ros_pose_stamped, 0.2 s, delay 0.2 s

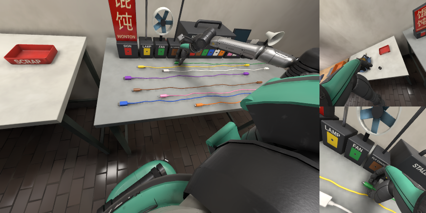R 554 -508 16, 10 7 -99, 91 -41 6, 18, tips 14 30 124, 24 64 125, 6 64 125, -10 40 66, -22 39 60. L 410 260 439, 0 0 -100, -100 0 0, 96, tips 15 12 123, 21 -106 124, 4 -106 125, -13 -107 122, -28 -104 102. Base. Head -34 46. Camera 155 -45 385, 41 -39 -82, -55 -82 12
right_pose: {position: {x: 0.5537, y: -0.5078, z: 0.0155}, orientation: {x: -0.838, y: -0.542, z: -0.060, w: 0.002}}
right_gripper: {position: 0.0184}
right_thumb: {thumb_x: 0.0143, thumb_y: 0.0302, thumb_z: 0.1242}
right_index: {index_x: 0.0237, index_y: 0.0636, index_z: 0.1254}
right_middle: {middle_x: 0.0061, middle_y: 0.0637, middle_z: 0.1254}
right_ring: {ring_x: -0.0103, ring_y: 0.0400, ring_z: 0.0662}
right_little: {little_x: -0.0215, little_y: 0.0390, little_z: 0.0600}
left_pose: {position: {x: 0.4097, y: 0.2599, z: 0.4393}, orientation: {x: -0.707, y: 0.707, z: 0.000, w: 0.001}}
left_gripper: {position: 0.0960}
left_thumb: {thumb_x: 0.0150, thumb_y: 0.0120, thumb_z: 0.1231}
left_index: {index_x: 0.0211, index_y: -0.1057, index_z: 0.1242}
left_middle: {middle_x: 0.0040, middle_y: -0.1062, middle_z: 0.1253}
left_ring: {ring_x: -0.0125, ring_y: -0.1069, ring_z: 0.1215}
left_little: {little_x: -0.0281, little_y: -0.1044, little_z: 0.1022}
base: {forward: 0.0000, left: 0.0000, turn_left: 0.000}
head: {pan: -0.601, tilt: 0.801}

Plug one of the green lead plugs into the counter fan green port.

right_pose: {position: {x: 0.5540, y: -0.5078, z: 0.0124}, orientation: {x: -0.839, y: -0.542, z: -0.059, w: 0.002}}
right_gripper: {position: 0.0000}
right_thumb: {thumb_x: 0.0153, thumb_y: 0.0352, thumb_z: 0.1242}
right_index: {index_x: 0.0238, index_y: 0.0561, index_z: 0.1255}
right_middle: {middle_x: 0.0061, middle_y: 0.0547, middle_z: 0.1255}
right_ring: {ring_x: -0.0104, ring_y: 0.0401, ring_z: 0.0661}
right_little: {little_x: -0.0212, little_y: 0.0389, little_z: 0.0604}
left_pose: {position: {x: 0.4106, y: 0.2592, z: 0.4393}, orientation: {x: -0.707, y: 0.707, z: 0.001, w: 0.001}}
